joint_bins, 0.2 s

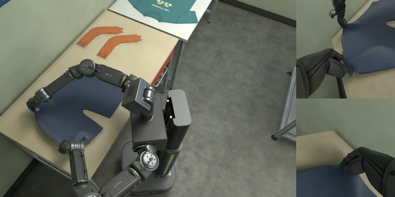R joints 102 32 -119 66 -105 48 -109, 715 -243 880, 8 12 -99, 93 -38 3, 0, tips 14 42 101, 20 50 106, 4 46 106, -11 40 103, -24 41 92. L joints 111 39 -109 121 69 -53 57, 477 47 921, 0 0 -100, -83 56 0, 0, tips 17 -41 101, 20 -52 107, 4 -42 104, -10 -41 103, -24 -43 92. Torso joints 620. Base. Camera 152 496 2158, -10 -51 -86, -99 12 5

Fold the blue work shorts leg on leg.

130 134 130 134 126 124 132 0 128 128 128 128 128 128 128 128 128 128 128 128 128 128 128 136 123 137 128 140 120 129 0 128 128 128 128 128 128 128 128 128 128 128 128 128 128 128 128 128 128 128
